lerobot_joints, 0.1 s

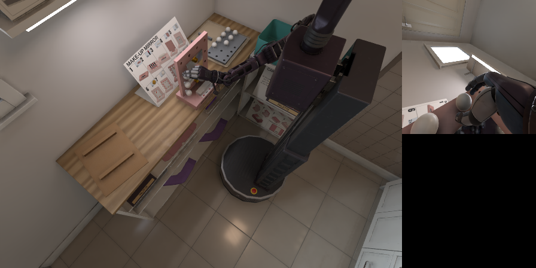R joints 24 29 -65 95 -110 -39 110, 511 22 1012, 95 27 -18, 2 51 86, 46, tips 13 9 104, 20 68 105, 5 68 105, -8 34 53, -18 33 47. Torso joints 779. Base. Camera 74 592 1817, 24 -36 -90, -87 -50 -4
{"j1.pos": 23.8, "j2.pos": 29.0, "j3.pos": -65.1, "j4.pos": 94.8, "j5.pos": -109.8, "j6.pos": -38.7, "j7.pos": 110.4, "grip.pos": 57, "thumb_x.pos": 12.7, "thumb_y.pos": 9.4, "thumb_z.pos": 104.3, "index_x.pos": 20.2, "index_y.pos": 68.4, "index_z.pos": 105.1, "middle_x.pos": 5.0, "middle_y.pos": 68.3, "middle_z.pos": 105.1, "ring_x.pos": -8.0, "ring_y.pos": 33.7, "ring_z.pos": 53.4, "little_x.pos": -18.1, "little_y.pos": 33.1, "little_z.pos": 47.0, "t1.pos": 778.7, "forward.pos": 0.0, "left.pos": 0.0, "turn_left.pos": 0.0}

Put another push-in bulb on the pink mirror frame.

{"j1.pos": 18.9, "j2.pos": 32.7, "j3.pos": -63.2, "j4.pos": 102.2, "j5.pos": -106.9, "j6.pos": -38.3, "j7.pos": 105.2, "grip.pos": 57, "thumb_x.pos": 12.7, "thumb_y.pos": 10.4, "thumb_z.pos": 104.3, "index_x.pos": 20.1, "index_y.pos": 69.0, "index_z.pos": 105.1, "middle_x.pos": 5.0, "middle_y.pos": 68.4, "middle_z.pos": 105.0, "ring_x.pos": -8.0, "ring_y.pos": 33.7, "ring_z.pos": 55.3, "little_x.pos": -18.2, "little_y.pos": 33.0, "little_z.pos": 47.4, "t1.pos": 778.7, "forward.pos": 0.0, "left.pos": 0.0, "turn_left.pos": 0.0}
